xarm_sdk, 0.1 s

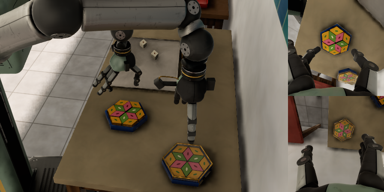R 630 -342 1092, 0 0 -100, 0 100 0, 126, tips 0 -75 145, 23 74 147, 0 74 147, -23 74 147. L 441 -15 944, -2 -1 -100, 94 33 -2, 84, tips 0 51 145, 23 -103 129, 0 -50 147, -23 -98 134. Base. Camera 489 -1002 1741, 2 76 -65, 100 -3 0
right.set_servo_cartesian([630.1, -341.7, 1091.5, 180.0, -0.1, 180.0])
right.set_gripper_position(850)
right.move_thumb(0.0, -75.3, 145.1)
right.move_index(23.0, 73.6, 146.7)
right.move_middle(0.0, 73.6, 146.7)
right.move_ring(-23.0, 73.6, 146.7)
left.set_servo_cartesian([441.1, -14.7, 944.3, -179.0, 0.3, 109.2])
left.set_gripper_position(565)
left.move_thumb(0.0, 51.5, 145.1)
left.move_index(23.0, -102.6, 129.0)
left.move_middle(0.0, -50.1, 146.7)
left.move_ring(-23.0, -97.6, 133.5)
base.move(0.0, 0.0, 0.0)

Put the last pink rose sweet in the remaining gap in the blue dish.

finish()
